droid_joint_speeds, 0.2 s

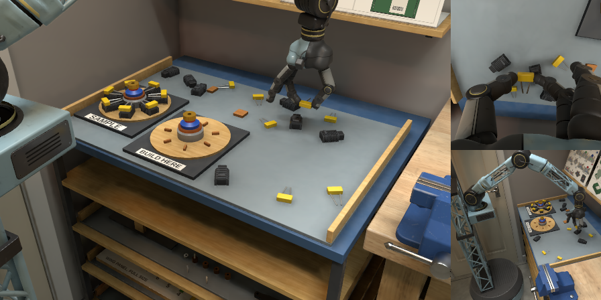R joints 30 53 -1 78 1 50 -119, 751 -405 118, 0 0 -100, 3 100 0, 31, tips 0 -29 176, 30 95 177, 0 25 178, -30 101 174. Torso joints 658. Camera -413 -760 718, 75 39 -54, 46 -89 0

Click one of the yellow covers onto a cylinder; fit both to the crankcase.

[0.03, 0.02, 0.25, -0.04, -0.25, 0.04, -0.71, 0.89, 0.000, 0.000, 0.000, 0.000, 0.000, 0.000, 0.000, 0.000, 0.000, 0.000, -0.007, 0.004, 0.000]
